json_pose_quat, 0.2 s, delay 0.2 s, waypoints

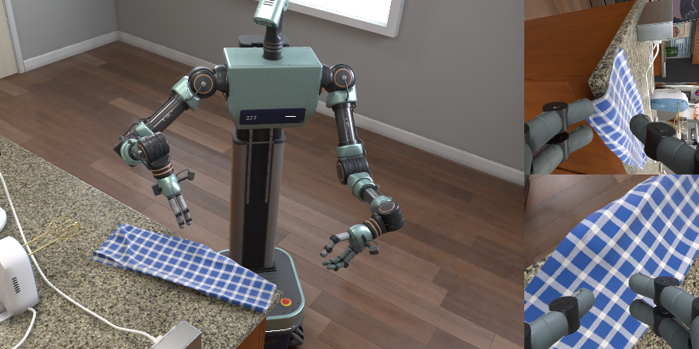R 497 -333 1046, 28 30 -91, 91 23 36, 27, tips 0 -22 146, 12 22 147, -12 21 147. L 646 77 987, 32 -88 -35, -2 -37 93, 28, tips 0 23 145, 12 -22 146, -12 -22 146. Camera 1742 -362 2061, -81 17 -56, 17 98 6
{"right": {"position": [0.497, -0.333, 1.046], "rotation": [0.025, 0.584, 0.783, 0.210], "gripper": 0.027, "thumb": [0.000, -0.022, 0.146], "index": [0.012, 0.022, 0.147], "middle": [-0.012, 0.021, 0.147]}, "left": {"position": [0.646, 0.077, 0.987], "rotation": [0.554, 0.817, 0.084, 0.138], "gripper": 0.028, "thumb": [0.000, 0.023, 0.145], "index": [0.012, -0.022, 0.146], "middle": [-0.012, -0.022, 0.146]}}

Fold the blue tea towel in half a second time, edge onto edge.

{"right": {"position": [0.526, -0.301, 1.041], "rotation": [0.015, 0.632, 0.739, 0.233], "gripper": 0.022, "thumb": [0.000, -0.017, 0.145], "index": [0.012, 0.018, 0.146], "middle": [-0.012, 0.018, 0.146]}, "left": {"position": [0.646, 0.078, 0.987], "rotation": [0.555, 0.816, 0.081, 0.136], "index": [0.012, -0.023, 0.146], "middle": [-0.012, -0.023, 0.146]}}
